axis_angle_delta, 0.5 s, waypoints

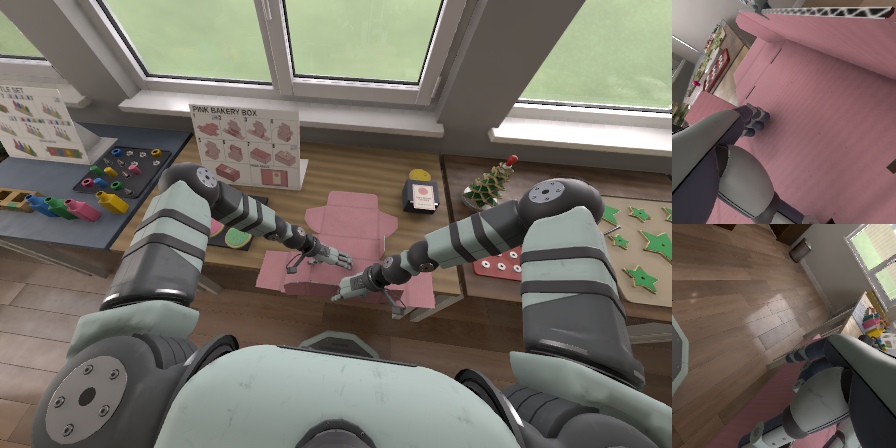R 287 -9 66, 0 5 -100, -23 97 5, 57, tips 10 -7 104, 13 88 104, 5 37 63, -8 34 56. L 401 66 -1, 2 -3 -100, 0 100 -3, 81, tips 12 31 89, 18 -110 89, 3 -110 91, -10 -111 88. Base. Head 7 58. Camera 118 8 737, 53 7 -85, 12 -99 0

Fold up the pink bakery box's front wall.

right position: 1.7 -2.2 3.8; rotation: -0.15 -0.05 0.99 14.9; gripper: 5.9; thumb: -1.1 -0.2 -0.3; index: 0.0 0.0 0.0; middle: 0.0 0.0 0.0; ring: 0.0 0.0 0.0
left position: -0.3 0.6 -1.3; rotation: 0.96 0.27 -0.04 3.5; thumb: 0.1 0.0 0.1; index: 0.0 0.0 0.0; middle: 0.1 1.5 0.9; ring: 0.0 0.0 0.0
base: 0.0 0.0 0.0
